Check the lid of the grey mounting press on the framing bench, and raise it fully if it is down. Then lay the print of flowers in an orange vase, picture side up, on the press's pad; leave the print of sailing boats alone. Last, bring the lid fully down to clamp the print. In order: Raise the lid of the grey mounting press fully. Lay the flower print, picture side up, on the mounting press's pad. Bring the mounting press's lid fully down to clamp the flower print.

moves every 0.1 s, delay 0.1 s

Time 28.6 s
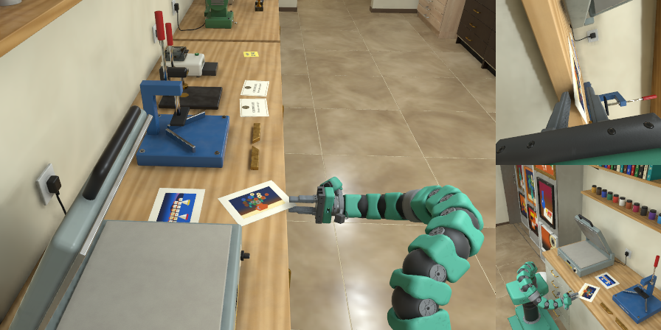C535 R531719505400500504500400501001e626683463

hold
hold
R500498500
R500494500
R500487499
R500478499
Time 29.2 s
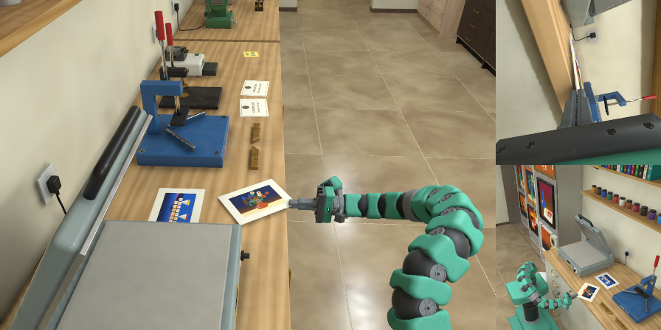C535 R531718506400500504500400501000e626681463

R500470499
R500462499
R500456499
R500459499
R500467499
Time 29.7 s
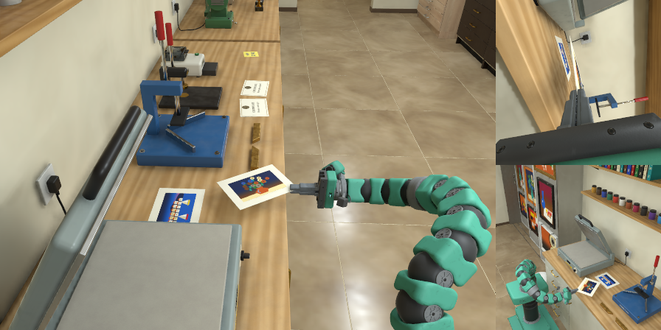C535 R531700506400501504499400500000e625668457

R500475499
R500483499
R500491500
hold
hold
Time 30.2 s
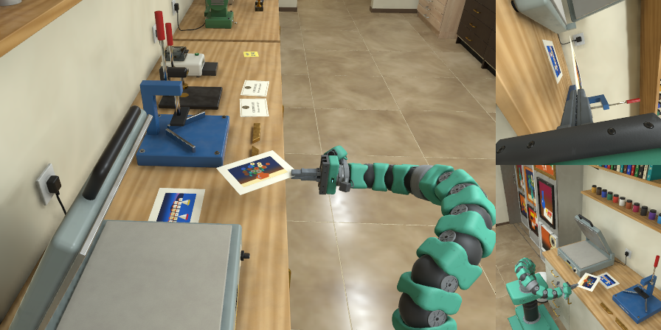C535 R531690506400500503500400501000e624663455

hold
R496497495
R491495490500500499500
R483492482501500497500
R476490476500499495500
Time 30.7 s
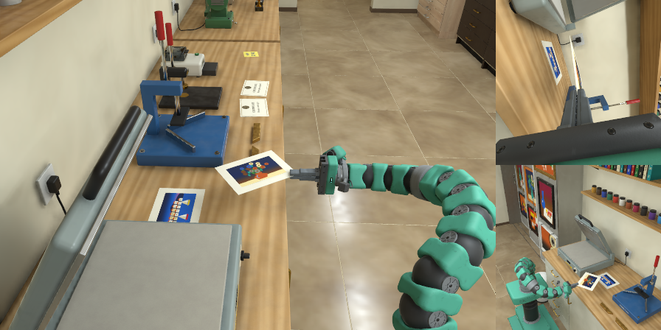C535 R528689503400501504499400500000e623661453

R470486469500498494500
R467485467501498493500
R466485464500498493500
R465485464500499493500
R466484463500498494500e475472477
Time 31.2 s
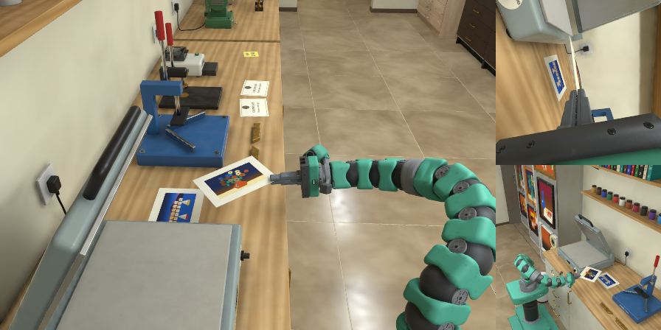C535 R511683486401513501487401500000e612647442

R467486463500498495500
R468488459500498495500
R470490459500498495500
R472490459501498496500
R472490456501498497500
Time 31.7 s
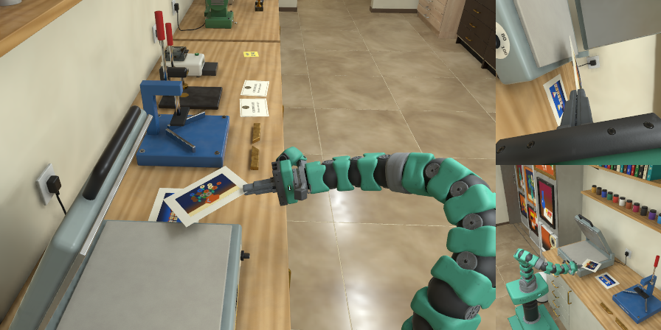C535 R494676465403524498476403499000e600636429

R472493455500498497500
R473493455500497497500
R475492456500497497500
R477494455500498497500
R480495452500497498500
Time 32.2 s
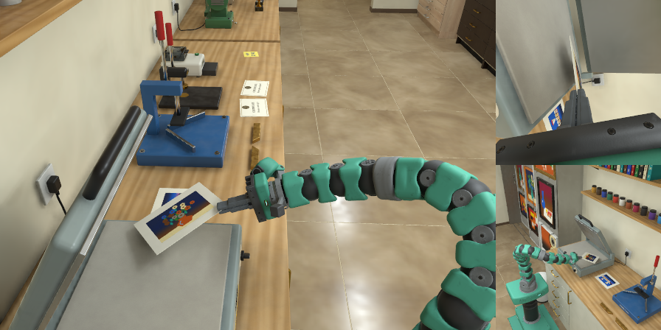C535 R479673441405530494470405498000e590630416

R483495450500497499500e489493476
R485497451500497499500e491494477
R487499452500497498500e493497482
R489502458e495500488
R490503462500498499500e496502493
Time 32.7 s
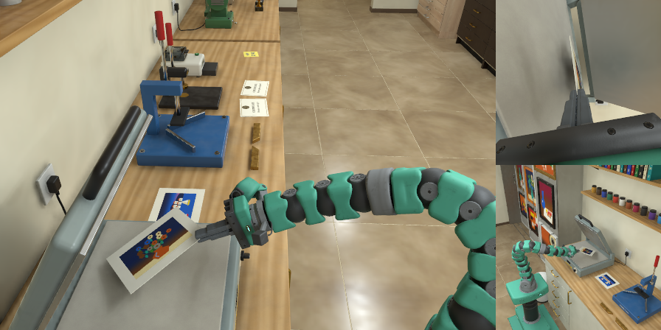C535 R470672415406533489467406496000e586627405

R493506472e497506501
R494507480e498508507
R497505488
R498504492500499500540
R500502496500499500540
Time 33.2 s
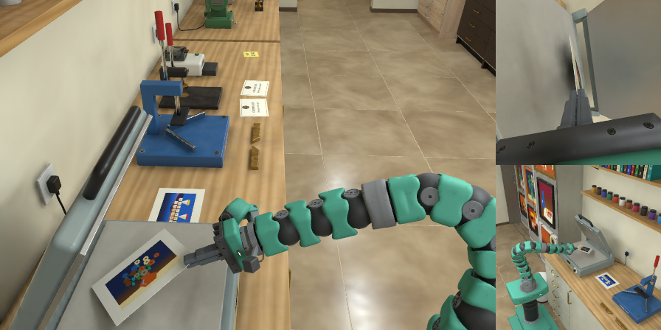C535 R467675403407534488467406495000e585630408

R500500499500500500540
R500499500500500500540
R500499500500500500540
R500499500500500500540
R500499500500500500539
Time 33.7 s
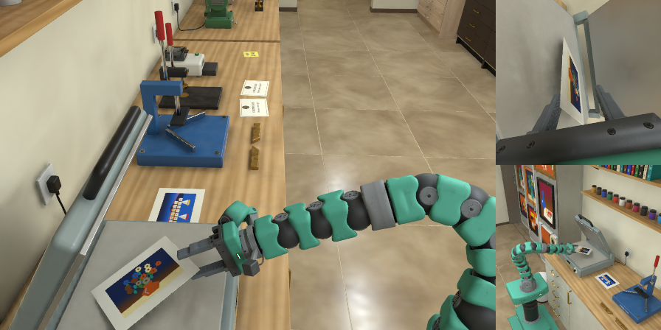C535 R467676403407534487467406495082e585631408

hold
hold
hold
hold
R500500500500500498500
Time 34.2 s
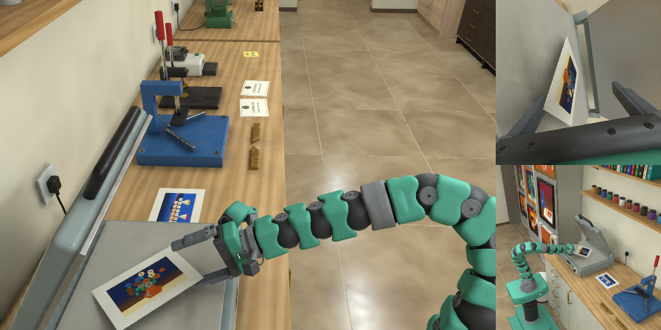C535 R467676403407534487467406495110e585631408

R500502500501500496500
R500505500501500493500
R500508501501500490500e482484463
R502509501502500488500e479486460
R506508502502500486500e479489457
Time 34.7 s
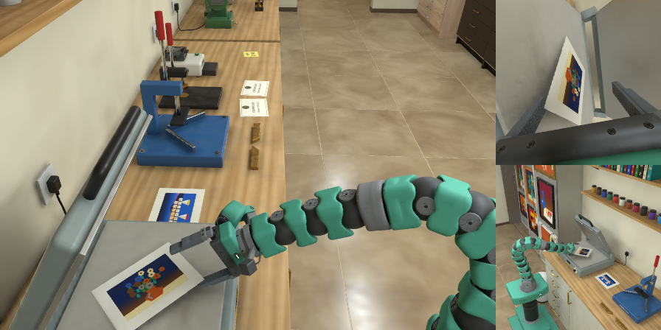C535 R467679403412545488455411494110e577623391

R510507501502500487500e481493462
R512506502502500488500e486497470
R510502502501500492500e491498481
R507501501500500495500e495499489
R504500501500500497500e498500496
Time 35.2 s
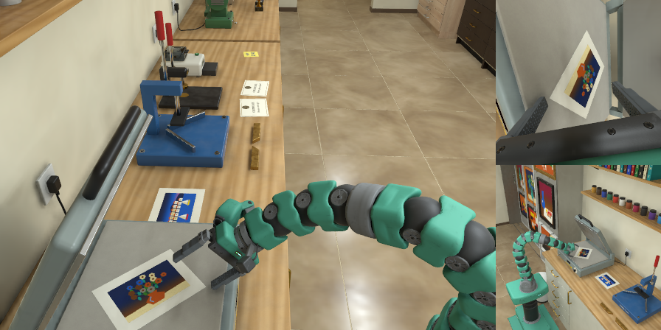C535 R472682404423563490438422491110e570621376

Re499500499
hold
hold
hold
hold
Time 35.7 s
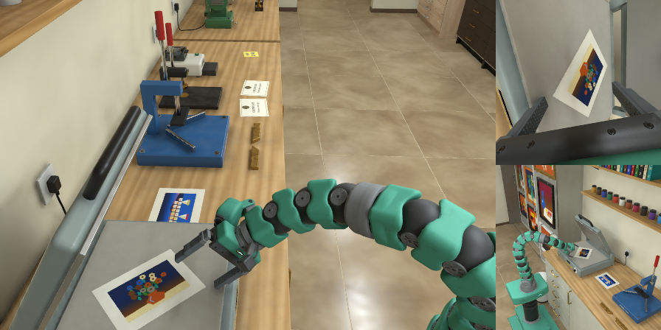C535 R472683404424564490437423491110e570621376

R500493500500500501500
R499485499500501501495
R498474499500502502500
R496464499500502503486
R495454498499503505500
R495449498499503505490
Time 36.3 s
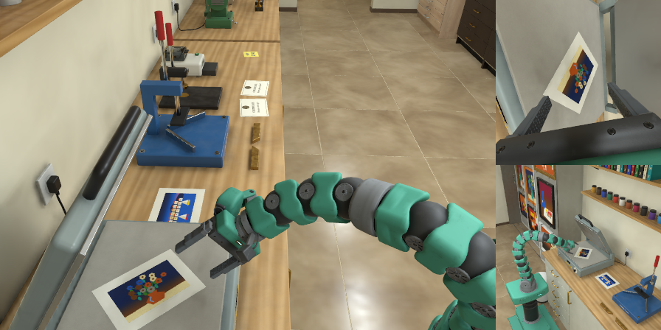C535 R471670403421561492439421493096e571618371

R495446499500503505500
R494446498500503506491
R494446498499504506500
R495445499499504506490
R495445498499503506500
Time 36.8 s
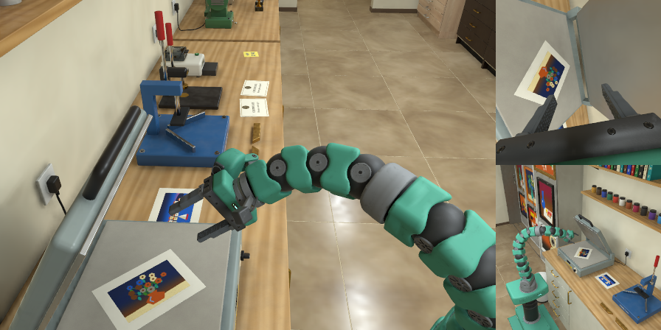C535 R469642402416554498446416497068e572613366

R495445498499503506491
R492444499499503506500
R491446499499503505492
R490450499499502504500
R488454499500501504500
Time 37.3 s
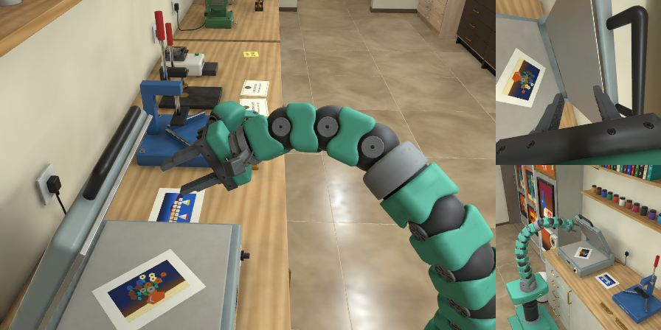C535 R465613402412547503453412501050e568607369

R484462500
R483468500
R481475502
R479482501
R475491502499499502497
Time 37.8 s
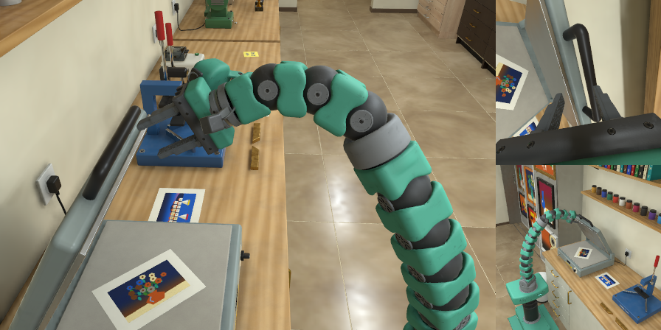C535 R457597402411546504454411501050e557606384

R473501502e476508521
R473508500499499501496
R475510499
R481508502
R485506501
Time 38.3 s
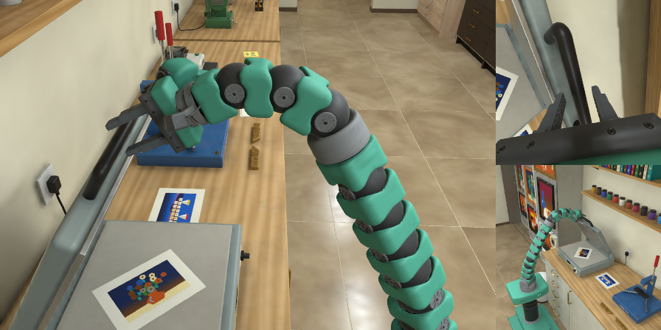C535 R444599403411545503455411502045e545611393

R490502499
hold
R499499500
R500499500500500500471
hold
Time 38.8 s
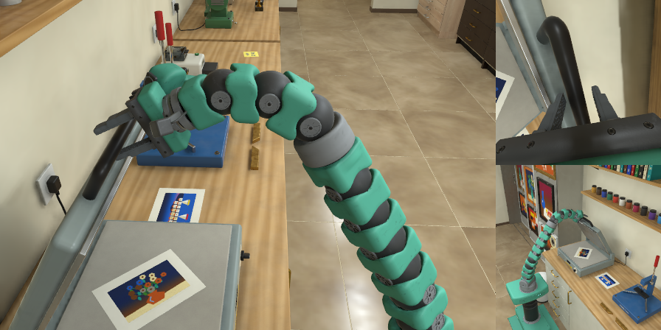C535 R440601403411545503455410502045e543613394

hold
hold
hold
hold
hold
R500499500500500500490
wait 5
R503501500
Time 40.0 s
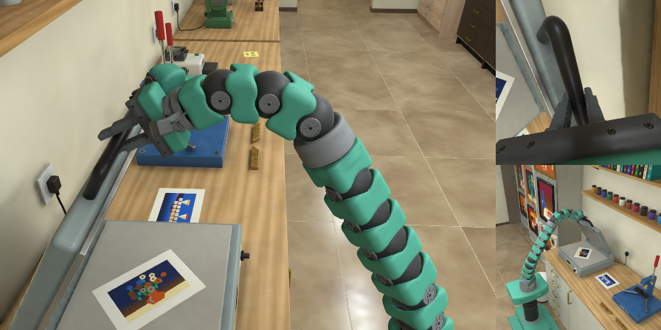C535 R440601403411545503455410502022e543613394

R508504500
R516510500501500498500
R526517500501501495500
R534525500501501494500
R539531500501500493500
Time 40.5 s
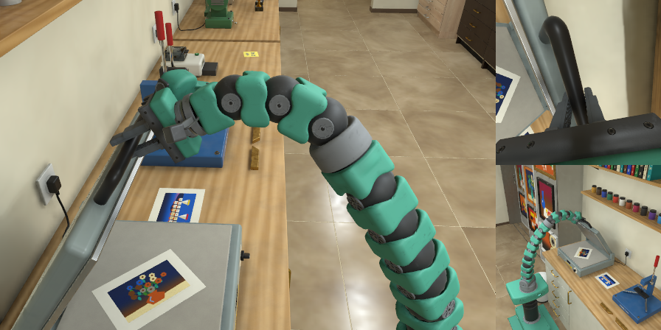C535 R448606402412546503454411502022e555608379

R541536500501500493500
R540538500500500492500
R537539500500500492504
R534538501500500492490
R533540501500500492490
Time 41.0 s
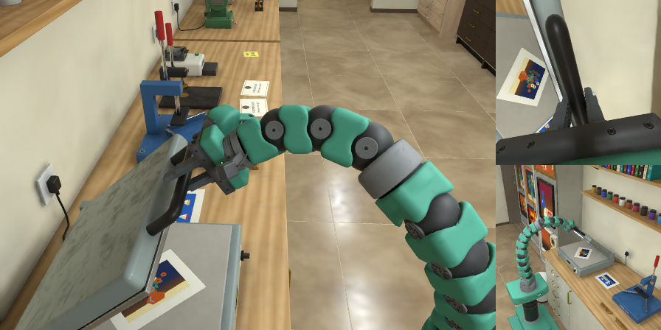C535 R469626401417555503445417502022e572610365

R530539501500500493500
R528541501500500493500
R526542501500500493500
R524545501500500493500
R521545501500500492500
